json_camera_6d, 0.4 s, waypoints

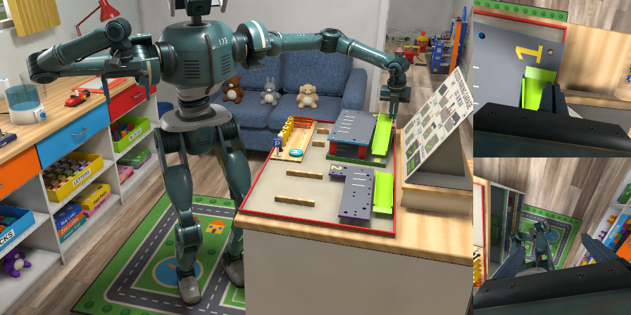R -338 -187 1373, 2 89 46, -97 12 -19, 110. L 624 -169 1754, 10 81 58, 92 14 -36, 3. Base. Camera 800, -3 -89 -46
{"right": {"position": [-0.338, -0.187, 1.373], "rotation": [0.224, 0.444, -0.868, -0.974, 0.124, -0.188], "gripper": 0.110}, "left": {"position": [0.624, -0.169, 1.754], "rotation": [0.369, -0.573, 0.732, 0.924, 0.140, -0.357], "gripper": 0.003}, "base": [0.000, 0.000, 0.000]}

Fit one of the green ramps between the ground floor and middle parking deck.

{"right": {"position": [-0.338, -0.187, 1.374], "rotation": [0.223, 0.444, -0.868, -0.974, 0.124, -0.187], "gripper": 0.110}, "left": {"position": [0.623, -0.155, 1.762], "rotation": [0.370, -0.571, 0.733, 0.924, 0.142, -0.356], "gripper": 0.000}, "base": [0.000, 0.000, 0.000]}
